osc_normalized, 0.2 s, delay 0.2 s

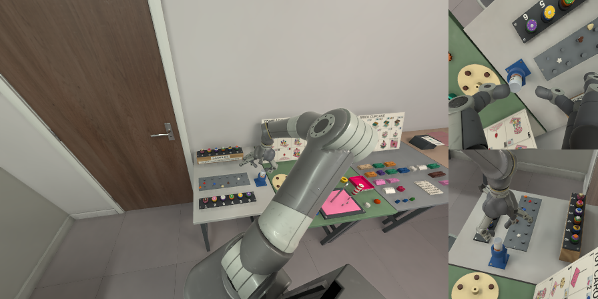R 404 -403 143, 0 1 -100, 87 49 1, 44, tips 0 -35 157, 30 116 164, 0 32 160, -30 117 163. Camera 11 112 826, 64 -41 -66, -54 -84 0

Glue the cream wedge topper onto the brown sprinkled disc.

[0.000, 0.000, 0.000, 0.000, 0.000, 0.000, 0.41, 0.000, 0.000, 0.000, 0.000, 0.000, 0.000, 0.000, 0.000, 0.000, 0.000, 0.004, -0.006]
